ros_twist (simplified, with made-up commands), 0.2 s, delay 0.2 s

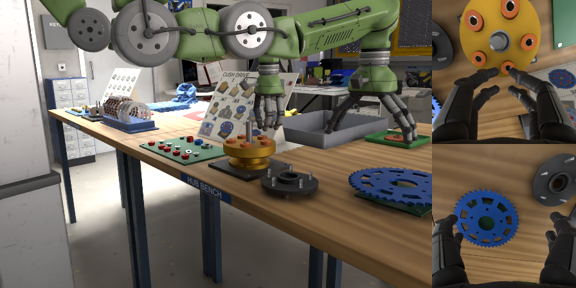R 506 -413 1002, 0 -1 -100, 0 100 -1, 126, tips 18 -85 140, 18 85 140, -18 85 140, -18 -85 140. L 583 -89 974, -1 0 -100, 47 88 0, 16, tips 19 15 146, 18 -17 146, -18 -16 146, -18 16 146. Base. Camera -272 -695 1183, 70 67 -25, 69 -72 -3

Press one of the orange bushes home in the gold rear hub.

right_twist: {linear: {x: 0.000, y: 0.000, z: 0.000}, angular: {x: 0.00, y: 0.00, z: 0.00}}
right_gripper: {position: 0.126}
right_thumb: {thumb_x: 0.000, thumb_y: 0.000, thumb_z: 0.000}
right_index: {index_x: 0.000, index_y: 0.000, index_z: 0.000}
right_middle: {middle_x: 0.000, middle_y: 0.000, middle_z: 0.000}
right_ring: {ring_x: 0.000, ring_y: 0.000, ring_z: 0.000}
left_twist: {linear: {x: 0.014, y: 0.013, z: -0.015}, angular: {x: 0.00, y: 0.00, z: 0.00}}
left_gripper: {position: 0.004}
left_thumb: {thumb_x: 0.000, thumb_y: -0.012, thumb_z: 0.000}
left_index: {index_x: 0.000, index_y: 0.011, index_z: 0.000}
left_middle: {middle_x: 0.000, middle_y: 0.011, middle_z: 0.000}
left_ring: {ring_x: 0.000, ring_y: -0.011, ring_z: 0.000}
cmd_vel: {linear: {x: 0.000, y: 0.000}, angular: {z: 0.00}}
